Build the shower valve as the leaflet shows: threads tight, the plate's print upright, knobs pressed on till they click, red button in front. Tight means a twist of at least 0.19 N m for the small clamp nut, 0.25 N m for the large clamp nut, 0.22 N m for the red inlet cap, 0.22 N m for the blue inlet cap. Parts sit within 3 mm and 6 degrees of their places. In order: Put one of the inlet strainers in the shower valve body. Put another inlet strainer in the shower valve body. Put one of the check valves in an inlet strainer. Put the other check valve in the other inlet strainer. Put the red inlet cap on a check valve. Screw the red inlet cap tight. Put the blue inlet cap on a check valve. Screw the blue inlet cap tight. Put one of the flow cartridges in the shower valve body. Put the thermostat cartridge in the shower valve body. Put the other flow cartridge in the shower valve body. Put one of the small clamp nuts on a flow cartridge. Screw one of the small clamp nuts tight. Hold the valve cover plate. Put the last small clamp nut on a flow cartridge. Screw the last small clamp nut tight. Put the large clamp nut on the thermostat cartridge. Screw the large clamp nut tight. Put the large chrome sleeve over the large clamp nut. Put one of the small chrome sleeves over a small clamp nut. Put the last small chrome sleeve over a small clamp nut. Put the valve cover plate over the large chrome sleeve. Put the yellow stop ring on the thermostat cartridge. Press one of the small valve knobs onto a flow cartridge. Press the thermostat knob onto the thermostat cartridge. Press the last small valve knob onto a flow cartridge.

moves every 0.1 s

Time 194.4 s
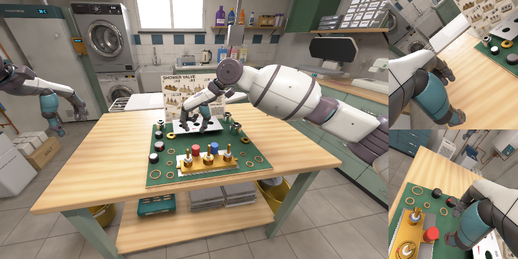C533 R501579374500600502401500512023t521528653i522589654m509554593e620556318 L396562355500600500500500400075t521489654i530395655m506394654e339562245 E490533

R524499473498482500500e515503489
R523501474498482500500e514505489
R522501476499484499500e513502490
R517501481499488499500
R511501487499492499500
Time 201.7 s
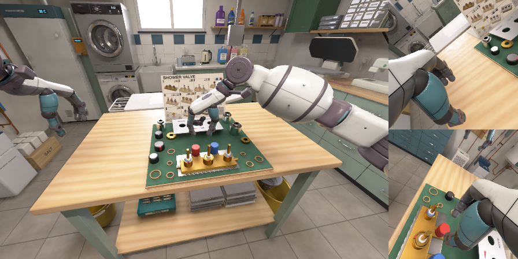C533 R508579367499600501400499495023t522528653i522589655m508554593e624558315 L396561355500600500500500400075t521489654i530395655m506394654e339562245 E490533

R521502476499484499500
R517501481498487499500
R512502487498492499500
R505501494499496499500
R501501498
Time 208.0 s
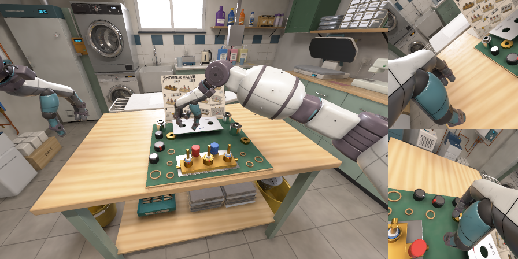C533 R493581383500600501405500532024t522527653i522589655m509554593e614556323 L396562355500600500500500400075t521489654i530395655m506394654e339562245 E490533

R525496473498482500500
R525498473498482499500
R524499473499482499500
R524500473499482499500e516500489
R523500473499483499500e517499488
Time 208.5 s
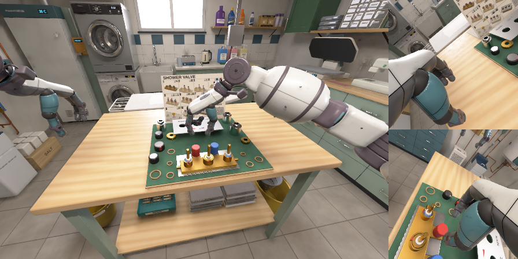C533 R507579368500600501400500499024t522527653i522589655m509554593e624558316 L396562355500600500500500400075t521489654i530395655m506394654e339562245 E490533

R521501475498484500500
R517501481498487500500
R512502488499491499500
R506501494
R501501498
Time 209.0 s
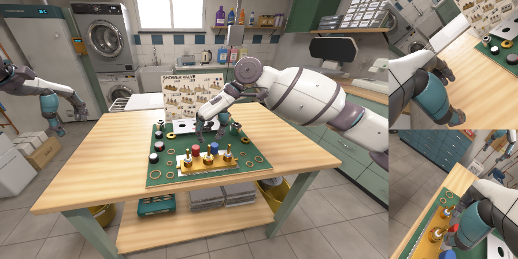C533 R514579359500600501402500479024t522527653i522589655m509554593e629559312 L396562355500600500500500400075t521489654i530395655m506394654e339562245 E490533

hold
hold
R508498506499501500500t500499501i500501500
R517497512500504500500t500495500i500505499
R527502520500506500500t500492500i499508500
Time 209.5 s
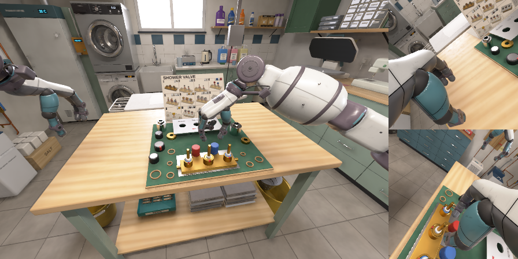C533 R518579362500600500402500482026t522526653i522590655m509554593e631558311 L396562355500600500500500400075t521489654i530395655m506394654e340562245 E490533

R534509526500508500500t500490500i499510500e515498487
R537513528500509500500t500492500i499508500e516498486
R538514529500509500500e515500486
R538516528500509499500
R538517528500509499500
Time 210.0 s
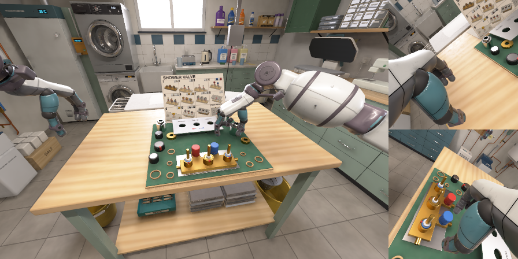C533 R537585377500600499400500498041t521516653i521601654m509554593e638559303 L396562355500600500500500400075t521489654i530395655m506394654e339562245 E490533

R537518528500509500500
R537518529501510500500
R537518528501509499500e507499493
R536517528501509499500
R534517527501509499500
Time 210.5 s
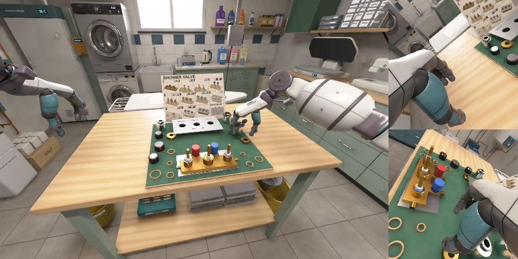C533 R558595392500600499401500515041t521516653i521601654m509554593e642560299 L396562355500600500500500400075t521489654i530395655m506394654e339562245 E490533

R532516524500508499500
R525513518500506500500
R516509512501504500500
R507504506501502499500
hold
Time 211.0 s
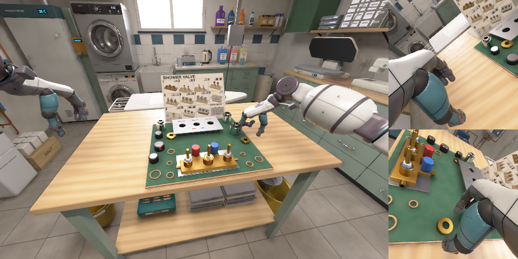C533 R569601401500600499403500525041t521516653i521601654m509554593e642562298 L396562355500600500500500400075t521489654i530395655m506394654e339562245 E490533

hold
R500500500
R500501500
R497508499
R494515499501501500500
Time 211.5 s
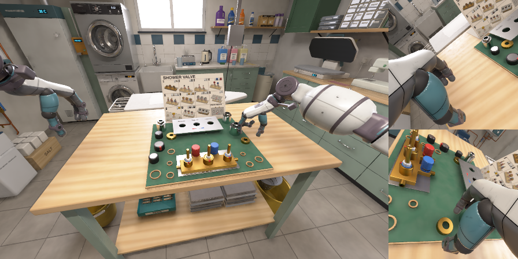C533 R569602401500600499403500525041t521516653i521601654m509554593e642562299 L396562355500600500500500400075t521489654i530395655m506394654e339562245 E490533

R493517499
R495515499
R497512500e500500500
R499510500e501501498
R500508500e501502498
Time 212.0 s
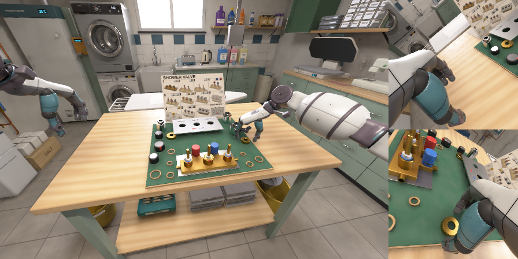C533 R566610401500600500403500526041t521516653i521601654m509554593e642564298 L396562355500600500500500400075t521489654i530395655m506394654e340562245 E490533

R500508500
hold
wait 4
R500500500t500503500i501498500
Rt500507500i500494500
Rt500510500i501491500
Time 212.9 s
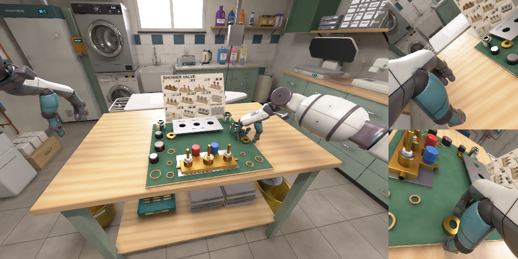C533 R566611401500600500403500526038t521518653i521599654m509554593e642565298 L396562355500600500500500400075t521489654i530395655m506394654e339562245 E490533

Rt500511500i501489500
Rt500510500i501488500
Rt500503500i500496500m500500499
Rt501508498i501491498m500500496
Rt502516496i503483496
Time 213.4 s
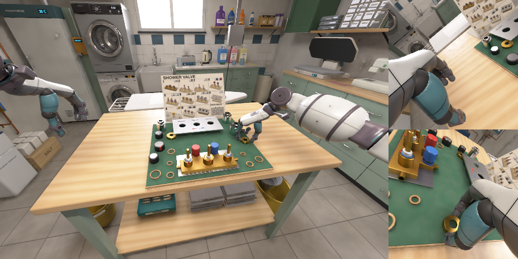C533 R566611401500600500403500526024t521527653i522590655m509554592e642565298 L396562355500600500500500400075t521489654i530395655m506394654e340562245 E490533

Rt502518495i503481495m500500496
Rt501521495i503479495m500500496
Rm500500496
Rm500500496
Rm500500496
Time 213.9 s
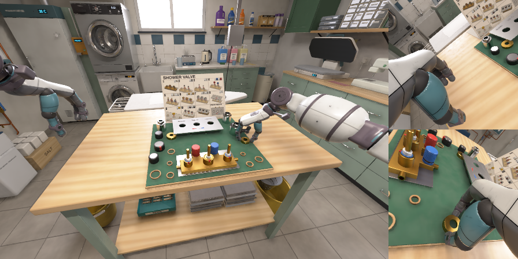C533 R566611401500600500403500526022t522529653i522589654m509554585e642565298 L396562355500600500500500400075t521489654i530395655m506394654e339562245 E490533

R500499499
R499491498500499500500m500500496
R496482495500498500500
R488475487500496500500
R481472477500494500500t502521495m500501498
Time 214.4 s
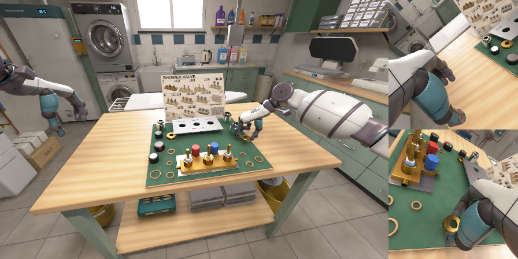C533 R564605397500600500403500523022t521529653i522588654m509555580e643563298 L396562355500600500500500400075t521489654i530395655m506394654e339562245 E490533

R476471471500492500500
R474472468500492500500
R473474467499492500500e503492498
R473474467499491501500e501490501
R472474467499491501500
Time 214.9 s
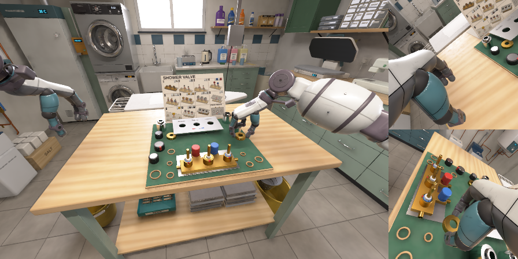C533 R550590381500600501400500507023t521529653i522588654m509556579e644559297 L396562355500600500500500400075t521489654i530395655m506394654e339562245 E490533

R472476466499492501500
R473479467499492501500
R475484469499492500500
R480492476499494500500
R487499485499496501500
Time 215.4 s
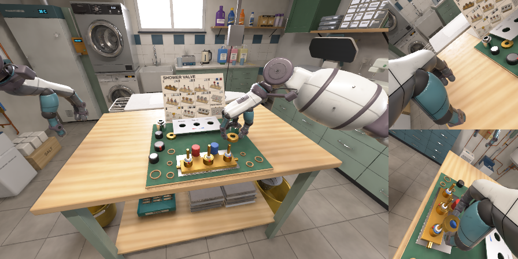C533 R537580364501600501400501494023t521529653i522588654m509556579e643557299 L396562355500600500500500400075t521489654i530395655m506394654e340562245 E490533

R494502493
hold
hold
hold
R500506500
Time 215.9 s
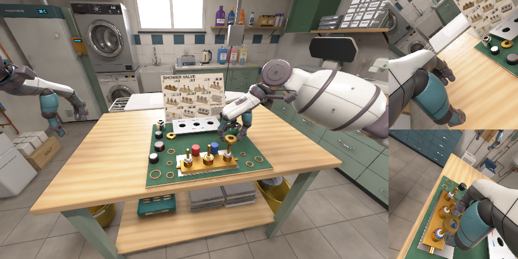C533 R535581362500600500400500492023t521529653i522588654m509556579e643558299 L396562355500600500500500400075t521489654i530395655m506394654e339562245 E490533

R500512501e501499499
R500512501e501500499
R500509501
R500512500
R500515499
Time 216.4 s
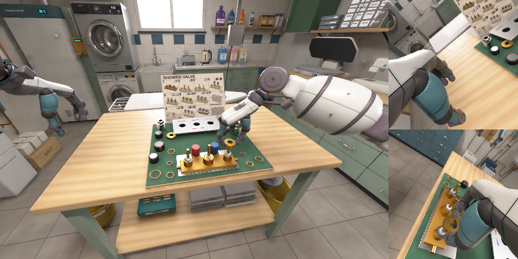C533 R535587362500600500400500492023t521529653i522588654m509556579e643559298 L396561355500600500500500400075t521489654i530395655m506394654e340562245 E490533

R500519499
R501521500
R501520500
R500516500
R500513500
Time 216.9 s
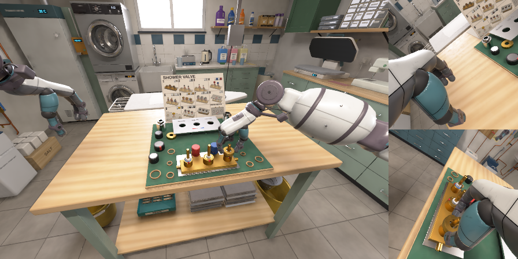C533 R535597362500600500400500492023t521529653i522588654m509556579e644563296 L396561355500600500500500400075t521489654i530395655m506394654e339562245 E490533

R500510500
R500505500
R500502500
hold
hold
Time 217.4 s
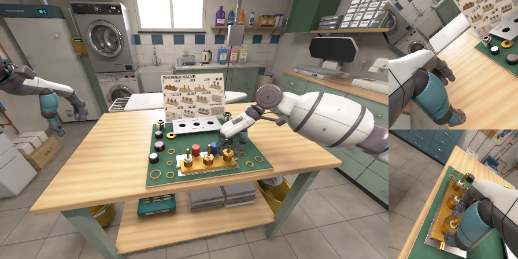C533 R535600362499600500400499492023t522529653i522588654m509556579e644564296 L396561355500600500500500400075t521489654i530395655m506394654e339562245 E490533

R500502500500518500500e510493489
R499501500500536500500
R500501499500540500500
R500501500500539501500
R500501500501538501500
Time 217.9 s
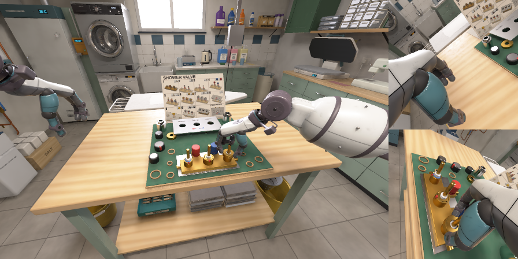C533 R535600363500600499415500552023t521528653i523588654m509556579e651560288 L396562355500600500500500400075t521489654i530395655m506394654e339562245 E490533

R500501500501538500500
R500501500501538500500
R500501500501539500500
R501501500500542500500
R501501500500544500500
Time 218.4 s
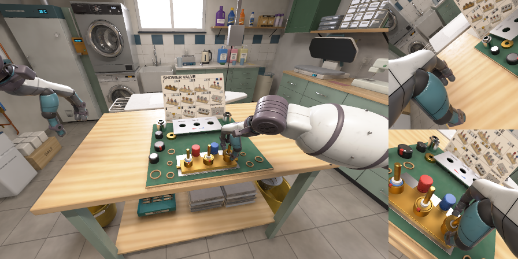C533 R535600363499600499473500596022t522529653i523588654m509556579e649562290 L396562355500600500500500400075t521489654i530395655m506394654e340562245 E490533

R500501500500546499500e473512531
R500501500500549499500
R501501500500550499500e457514540
R500501499499546498500t501513498i501487498e459501539
R500501499499534498500t500503500i500497500e470481531
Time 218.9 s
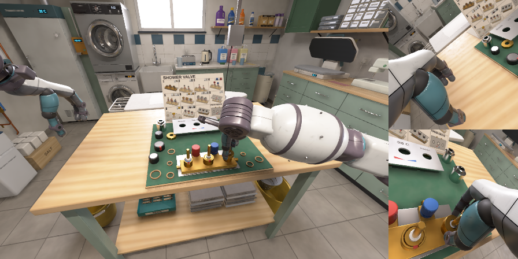C533 R535600363498600501555501584022t522529653i523589654m509556579e632567307 L396562355500600500500500400075t521489654i530395655m506394654e340562245 E490533

R500501498499524498500t499500500i500501500e481463523
R501501498499516498500t500499500e489458516
R500500499499505498500e498469507
R500499500499490499500t500499500i500499500e510482495
R500499500500468500500t500496500i500501500
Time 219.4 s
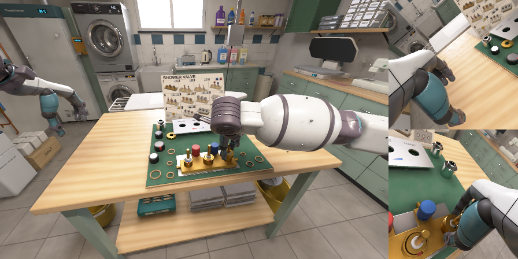C533 R535600362500600500559500581026t522527653i523592654m509556579e629551313 L396562355500600500500500400075t521489654i530395655m506394654e340562245 E490533

R501499499500452500500i500502500e542492463
R501498498500447500500t500497500
R501498499501448501500t500499500e542495455
R501499500501452502500
R500499501500456502500i500499500
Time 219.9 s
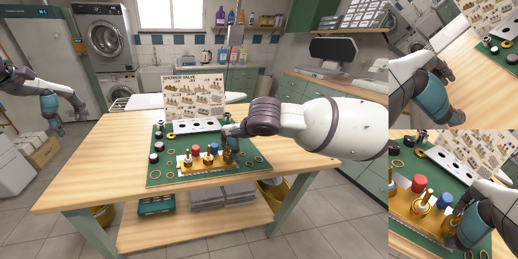C533 R535601362502600500471501596030t522524653i523594654m509556578e648548294 L395562355500600500500500400075t521489654i530395655m506394654e339562245 E490533

R500500501500459502500
R500500501501462502500e513497483
R500500500500464502500i500498500
R500500500500465501500
R500501501500465501500
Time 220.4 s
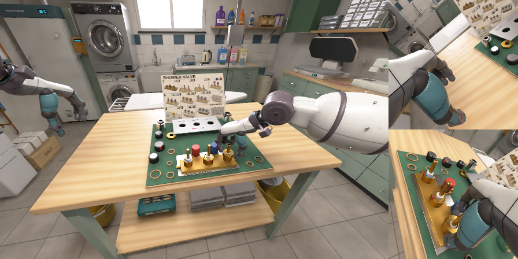C533 R535600362501600501416500554029t522524653i523592654m509556578e653547287 L396561355500600500500500400075t521489654i530395655m506394654e339562245 E490533

R500501501499465500500
R500501501499464500500
R500501501499461500500e484517520
R500501500500458500500t499500500i499500500m500499511
R500502500499460499500t500504500i500497500m500499515
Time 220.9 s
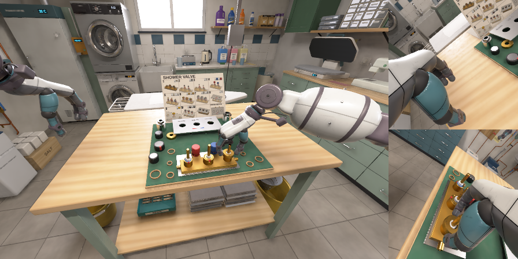C533 R535599362499600501401499483028t522524653i522591654m509554583e646553296 L396561355500600500500500400075t521489654i530395655m506394654e339562245 E490533

R500501500499466498500i500496500
R499502499499479499500t500504500
R500501499499493499500t500501500i500499500m500500501
R501500499500503499500t500510498i501491498m500500497
R500500499500509499500t501518496i502483496m500499496
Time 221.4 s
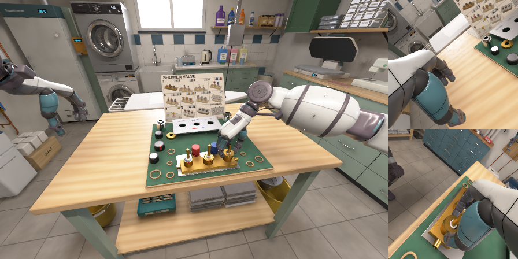C533 R535600362499600500407499463024t521527653i522588654m509554591e640555302 L396561355500600500500500400075t521489654i530395655m506394654e340562245 E490533

R500500499500522499500t502522495i503480495m500499496
R500500499500538500500t503522495i503480495m500500496
R501499499500544501500m500500496e526490470
R501499499501541501500m500500496
R500499499501538501500m500500496
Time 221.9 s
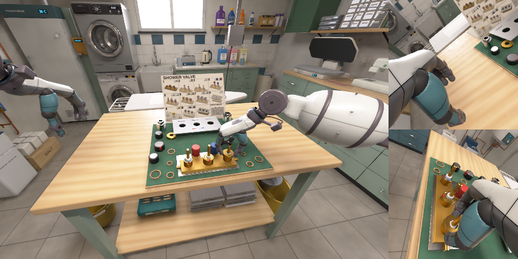C533 R535600363501600499404501529022t521528653i523587654m509554586e649552292 L396562355500600500500500400075t521489654i530395655m506394654e339562245 E490533

R500499499501537501500
R500499498501536501500t503521496i502481496m500500496
R500498498501536500500
R500498498501537500500t503519496i502482496m500500496
R499499499501538500500t503516496i503482496m500501497
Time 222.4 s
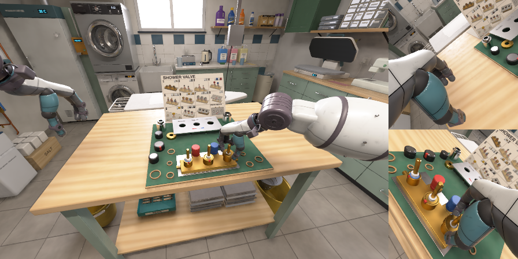C533 R535600362500600499444501583022t521529653i522589655m509554580e653551287 L396562355500600500500500400075t521489654i530395655m506394654e339562245 E490533

R499499499501539500500t502513497i502484497
R499499499501542500500t502512497i502486497m500501499
R499499499500547499500t502511498i501487498e474503533
R499499500500551499500t502510498
R499500500500554499500t502511498i502485497
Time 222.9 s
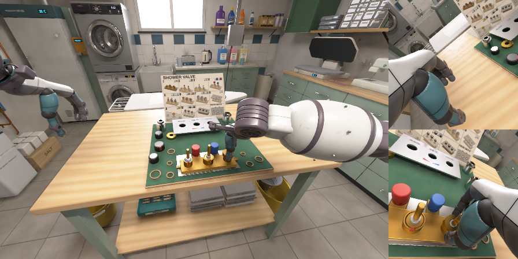C533 R535600362498600500526501596023t522529653i522589655m509556579e642554300 L396561355500600500500500400075t521489654i530395655m506394654e340562245 E490533

R499500500500550498500t501506499i501492499e454505543
R499500499499540498500t500501500i500499500e462496534
R499499499499525498500t499500500i500501500e477491521
R500500499500507498500i500501500
R500500500500487498500t500499500i500501500
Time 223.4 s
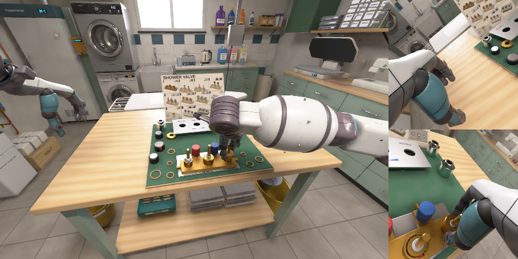C533 R535600362500600500566500575025t522528653i522592655m509556579e628554313 L396562355500600500500500400075t521489654i530395655m506394654e340562245 E490533

R501500499500465499500t500499500e529490476
R501499499500451500500t500496500i499504500
R501498499501447501500t500496500
R501499500501449501500e541494456
R500499500501453502500i500500499
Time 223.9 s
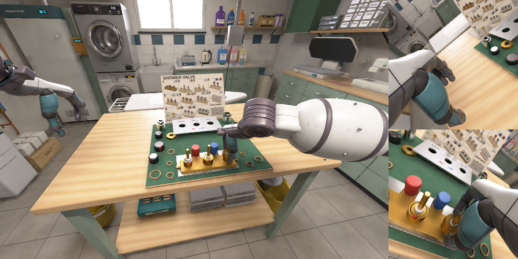C533 R535601362502600500483501599031t522524653i521596655m509556579e645550297 L395562355500600500500500400075t521489654i530395655m506394654e339562245 E490533

R500499501500457502500i500499500
R500499501500460502500
R500499501500463502500i500499500
R500500500500465501500m500500501e504497494
R500501500500465501500
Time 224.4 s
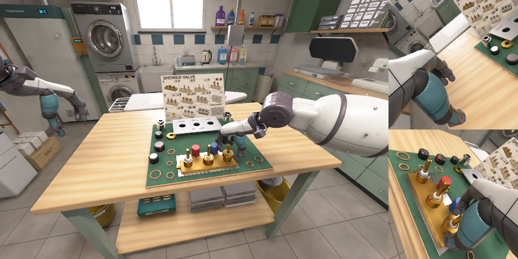C533 R535600362501600500422500562030t522524653i521594655m509556578e653549287 L396562355500600500500500400075t521489654i530395655m506394654e339562245 E490533

R500501500500465501500
R500501500500465500500
R500502501500463499500
R500502501499460499500e481520523
R500502500499458499500t500501500i500499500m500499515
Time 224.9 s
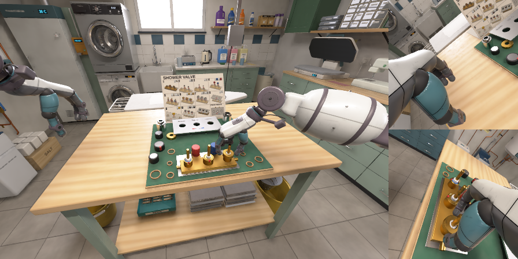C533 R535600363499600501400499496030t522524653i521594654m509556579e648553294 L396562355500600500500500400075t521489654i530395655m506394654e340562245 E490533

R500502500499461499500t500504500i501495500m500499514
R500502499499468499500
R500501499499481499500t500504500i501496500
R500500499t500499500i500499500
R500501499500499498500t500507499i500493499m500500499
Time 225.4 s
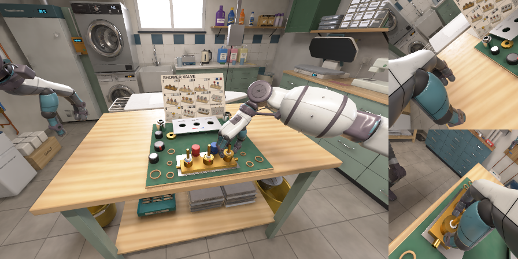C533 R535600363499600500409499458025t522526653i522589655m509554593e639557303 L396561355500600500500500400075t521489654i530395655m506394654e340562245 E490533

Rt501516497i502485497m500499496
R500501499500503499500t501522495i503479495
R500500499500520499500m500500496
R501500499500538499500t502522495m500500496e526491473
R501500499501544501500t502521495i502482496m500500496
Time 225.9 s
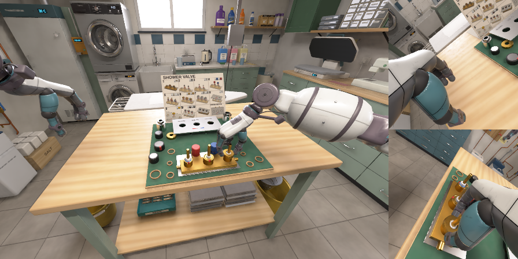C533 R535600362501600499400501494022t521528653i523587654m509554587e644555298 L396561355500600500500500400075t521489654i530395655m506394654e340562245 E490533

R501500499501543501500t502520496i502483496m500500496
R501499499501540501500t503518496i502484497m500500496
R500499499501538501500t503517497i502485497m500500496e515491481
R500499499501537501500t503515497i502486497m500500496
R500499498501536500500t502513497i501488497m500500496
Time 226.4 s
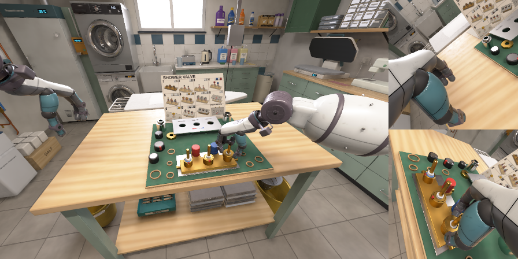C533 R535600362500600499422501563022t521529653i523588655m509554581e652552287 L396562355500600500500500400075t521489654i530395655m506394654e339562245 E490533

R500499499501536500500t502512498i501489498m500501497
R500499499501537500500t503510498i501489498
R500499499501540500500t503512498i502487498m500501499
R500499499501543499500t503511498
R499499500501545499500
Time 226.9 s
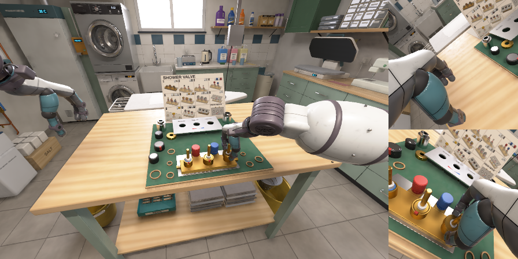C533 R535600362499600500485500599022t522530653i522589655m509556579e649554292 L396562355500600500500500400075t521489654i530395655m506394654e339562245 E490533

R499500500500548499500e466509538
R499500500500549499500t501509498i501488497
R499500500499548498500t501507499i501490498e457502542
R499500499499542498500t500503500i500496500e460493537
R499500499500532497500t499500500i500500501e470487528
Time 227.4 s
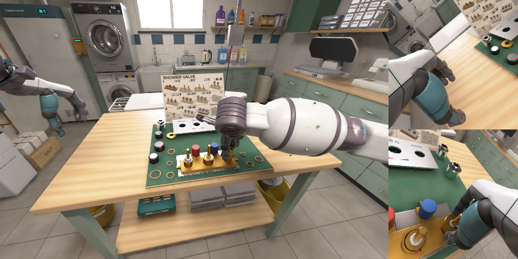C533 R535600362498600501563501578023t522529653i522590655m509556579e631556310 L396562355500600500500500400075t521489654i530395655m506394654e340562245 E490533

Rt500499500i500501500
R500501500499498498500
R501501500499475499500t500499500i500500499e520492484
R501500500500456500500t500497500i500501500
R501498499501448500500t500494500i500504500m500500503e545491458
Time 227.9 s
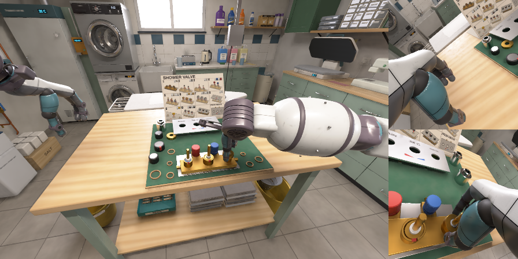C533 R535601362501600499530501595027t522527653i522593655m509556578e635552307 L395562355500600500500500400075t521489654i530395655m506394654e339562245 E490533

R501498499501448501500t500493500m500496507
R500499500501451501500t500496500m500500509
R500500501501455502500i500499500m500500509e529494465
R500499501500458502500m500502514
R500499501500462502500m500502513
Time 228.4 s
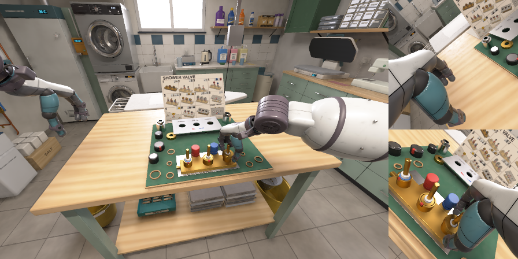C533 R535601362501600500447500585032t522522653i522594655m509554593e651549289 L395562355500600500500500400075t521489654i530395655m506394654e339562245 E490533

R499500501500464501500m500502510
R499501501500465501500
R500500501500465501500m499501504
R500500500500465500500m500500502
R500501500500465499500m500499501
